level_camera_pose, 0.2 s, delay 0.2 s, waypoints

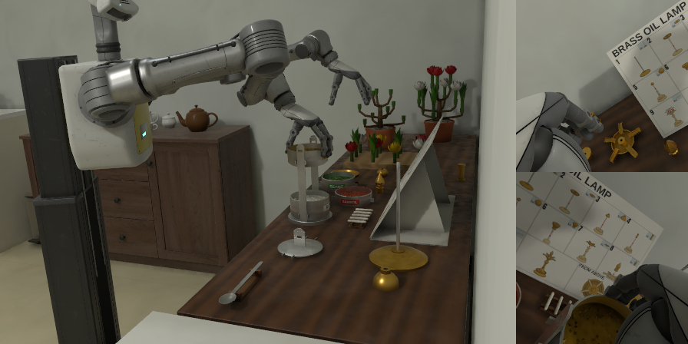R 131 328 1466, 2 100 -2, 82 -2 -57, 104, tips 8 -18 129, 27 107 134, 7 110 134, -12 107 130. L 299 232 1781, 0 100 0, -95 0 31, 104, tips 9 10 133, 25 -112 135, 7 -113 135, -11 -113 131. Base. Camera 531, -2 25 97, 100 7 0
R533582616502600498582498443104t500500500i500500500m500500500r500500500 L575558695500600500405500531104t500500500i500500500m500500500r500500500 B500500500

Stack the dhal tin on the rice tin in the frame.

R533590616503600498582496443095t502514504i499486501m501482500r501482501 L575558695500600500404500530104
